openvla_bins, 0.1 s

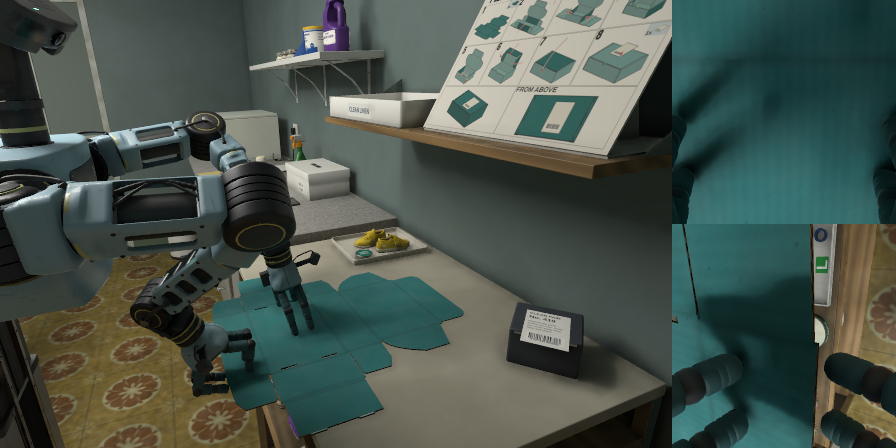R -186 293 814, 52 72 45, -77 63 -12, 41, tips 19 -29 113, 19 28 113, -19 29 113, -19 -28 113. L -97 204 975, 20 90 38, 37 29 -88, 112, tips 19 66 131, 19 -66 131, -19 -67 131, -19 67 131. Base. Camera 1403, -4 -94 -33

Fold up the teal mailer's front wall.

132 125 129 128 128 128 93 128 128 128 128 128 128 128 128 128 128 128 128 128 128 128 128 128 128 255 128 128 128 128 128 128 128 128 128 128 128 128 128 128 128
